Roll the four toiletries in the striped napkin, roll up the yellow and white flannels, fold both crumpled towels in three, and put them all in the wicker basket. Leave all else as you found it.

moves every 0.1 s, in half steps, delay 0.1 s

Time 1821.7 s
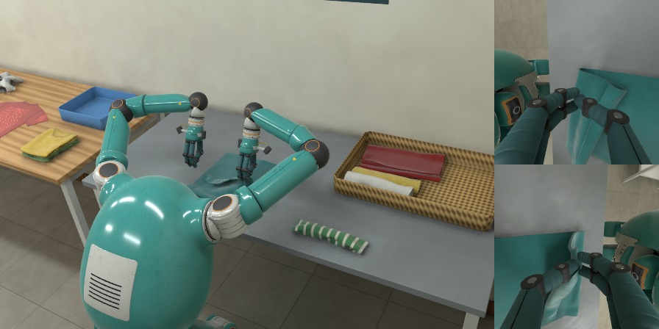C534 R475758610480592466454461420000t500494643i512508646m488508646e532712570 L425757639480592466546539579000t500505645i512496646m488496647e362709666

L501500502500500500500t500490495i500508497m500509496
Lt500485492i500512495m500512494
R499500498 Lt500480488i500516492m500516492
Lt500486492i500511494m500511494
Lt500491495i500507496m500508496
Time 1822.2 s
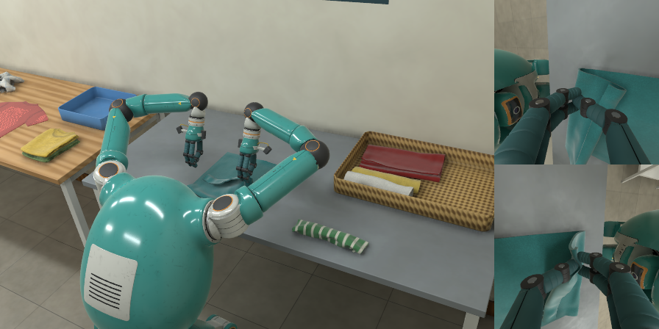C534 R475758611480592466454460421000t500494643i512508646m488508646e532712570 L425757640480592466546539579000t500502644i512498646m488498646e362709666

Lt500490495i500508496
Lt500488493i500510495m500510495
Lt500487493m500511495
Lm500510495
hold
Lt500488493i500509495
hold
Li500510495
Lt500487493i500511495m500511495
Lm500511494
Li500510495
Lt500489494i500509496m500509495
hold
Lt500488493i500509495m500510495
Li500510495m500510495
hold
Lt500487493i500510495m500511495
hold
Lm500510495
Lt500489494i500509496m500509495
hold
hold
Lm500510495
Lt500488493i500510495
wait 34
L505508502505504497500t500489494i500509495m500509495
L512514505510510493500t500496497i500503498m500503498
L520522507514514488500t500508501i500492501m500492501
L524530510519518485500t500507502i500493501m500494501
L525534512521520484500t500514502i500486501m500486501
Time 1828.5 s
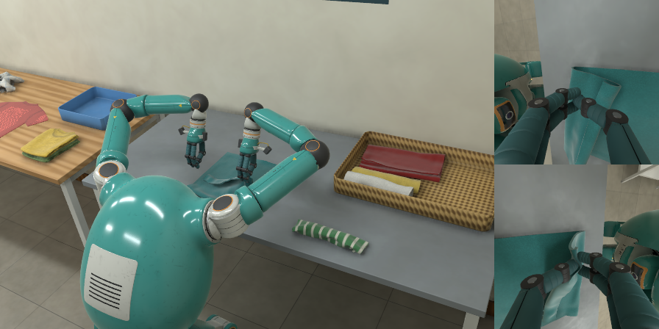C534 R475758611480592466454460421000t500494643i512508646m488508646e532712570 L428761641484595475555530578000t500505644i512496645m488496646e364710667

L526532511521520484500t500506501i500494501m500495501
L525534509523520483500t500511500i500489500m500489500
L521534509521520484500t500508500i500492500m500492500
L513530507516512487500
L506528503510504490500
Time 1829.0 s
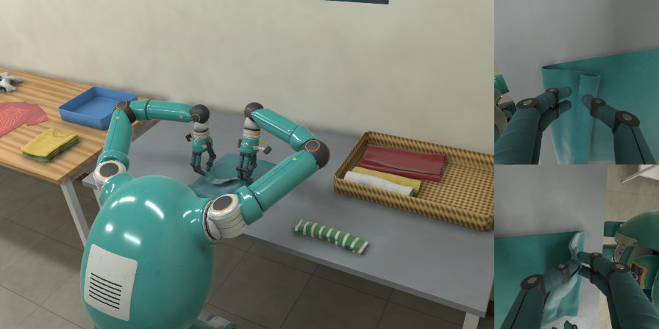C534 R475758610480592466454460421000t500494643i512508646m488508646e532712570 L435770644495600496571506570021t500520645i512482646m488482646e365712667

L503526501507500492500
L500526500505500493500
L500526500506500494500
L500526500506500494500
L500520500504500495500
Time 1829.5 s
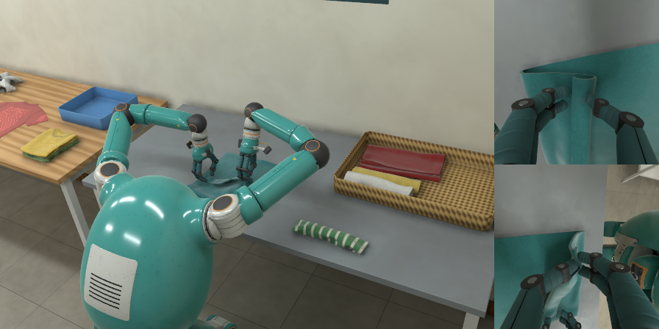C534 R475758611480592466454460421000t500494643i512508646m488508646e532712570 L435778644502600502572497570025t500522646i512480646m488480647e363715668

L499514498503500496500
hold
L500502500
hold
hold
Lt500497499i500502499m500502499
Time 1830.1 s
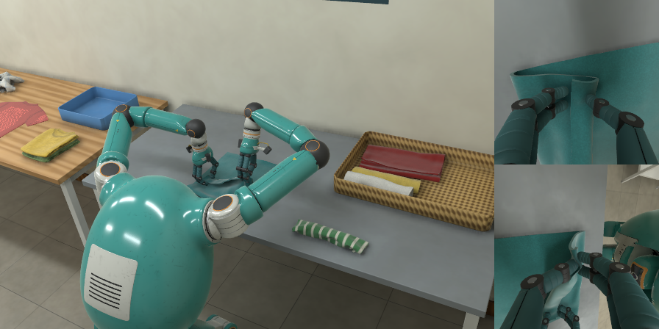C534 R475758611480592466454460421000t500494643i512508646m488508646e532712570 L435780644504600504572494570025t500522646i512480646m488480647e363716668

L501502502t500492497i500506498m500506498
Lt500484494i500512496m500512496
L502502504t500478490i500517494m500517494
L502502504502500499500t500481491i500515494m500516494
L504502503t500487494i500512496m500512496
L504500503502500499500m500511496
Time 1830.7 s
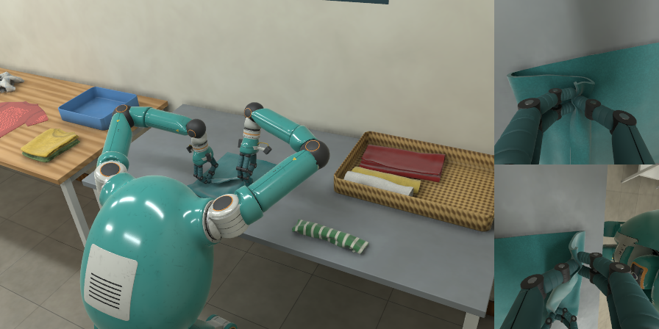C534 R475758611480592466454460421000t500494643i512508646m488508646e532712570 L436781645505600505572493569000t500506640i512491643m488491643e363717668

L504500503502500499500t500488494i500511496m500511496
Lt500487494i500512496m500512496
L501500502502500499500
Le499492498
Lt500488495i500510496
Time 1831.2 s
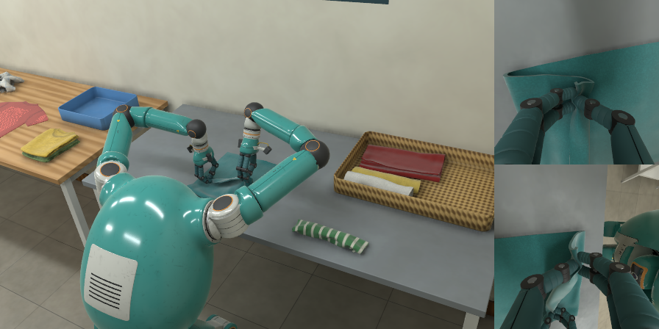C534 R475758611480592466454460421000t500494643i512508646m488508646e532712570 L436781646505600506572492569000t500506641i512492644m488492644e363716668

Lt500490496i500508497m500509497
Lt500492497i500507497m500507497
Lt500495498i500506498m500506498
Lt500497500i500504499m500504499
Lt500497499
Lt500489495i500510496m500511496
Lt500482490i500516492m500517492
Li500516492
Li500516492
Lt500482490m500517492
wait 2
R500500500502500499500 L499494498496498502500
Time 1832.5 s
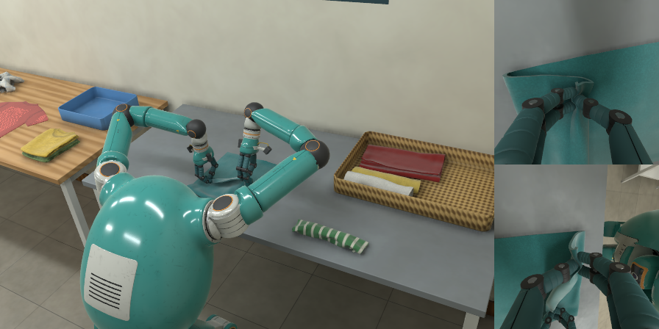C534 R475758610480592466454460421000t500494643i512508646m488508646e532712570 L436780646506600506572492569000t500505643i512492645m488492645e363716668

R499500498 L496486497493496504500
R496498497 L495478498490494507500
R496498497 L492474498490492510500
R496498497501500497500 L489472497488492511500
R497498495 L489470497486490512500
